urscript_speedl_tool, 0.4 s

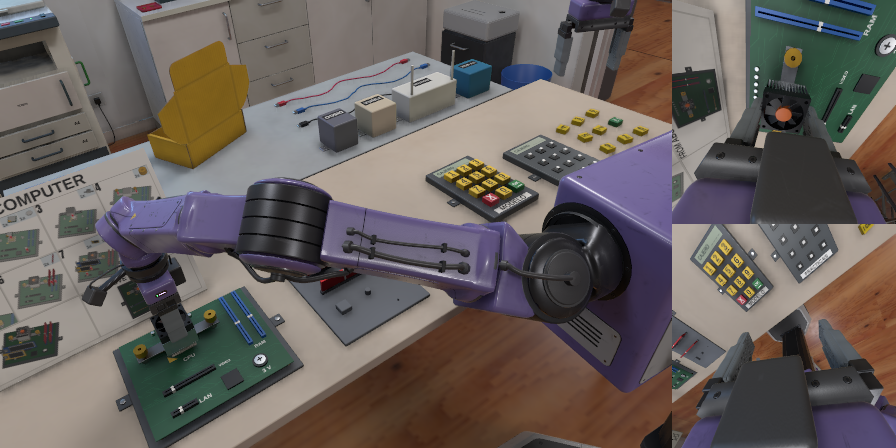R 454 398 946, 0 100 0, 100 0 8, 94. L -339 648 575, 0 100 0, 55 0 -83, 59. Base. Camera 718, -5 62 78, 100 8 0

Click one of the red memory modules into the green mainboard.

speedl(in_tool([0.000, 0.000, 0.000, 0.00, 0.00, 0.00]), a=5) # right
rq_move(0) # right
speedl(in_tool([0.000, 0.000, 0.000, 0.00, 0.00, 0.00]), a=5) # left
rq_move(72) # left
set_base([0.000, 0.000, 0.000])
